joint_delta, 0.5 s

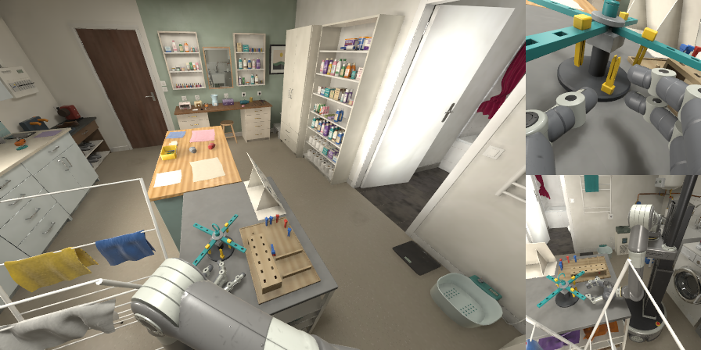R joints -77 66 5 111 -134 101 -138, 390 439 924, 98 3 -18, 7 -98 21, 30, tips 0 -30 176, 30 23 178, 0 23 177, -30 124 157. Torso joints 853. Base. Camera 27 170 1739, 80 12 -58, 14 -99 0

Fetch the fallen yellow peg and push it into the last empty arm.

R520513494485481490503501t500502500i500503501m500503501r500500500 B500500500
